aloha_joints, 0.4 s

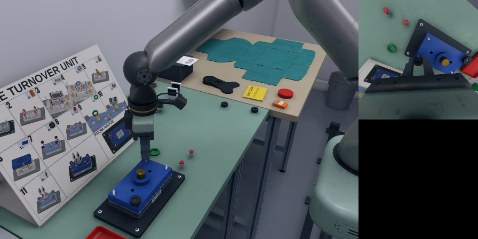R joints -9 41 28 91 -23 54 -167, 540 268 946, 0 0 -100, -53 85 0, 24. Torso joints 536. Base. Camera 157 808 1467, 39 -74 -54, -88 -48 1
[-0.153, 0.713, 0.494, 1.585, -0.393, 0.945, -2.922, 0.22, 0.536, 0.000, 0.000, 0.000]

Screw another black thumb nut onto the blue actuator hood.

[-0.120, 0.746, 0.543, 1.593, -0.452, 0.933, -2.879, 0.00, 0.536, 0.000, 0.000, 0.000]
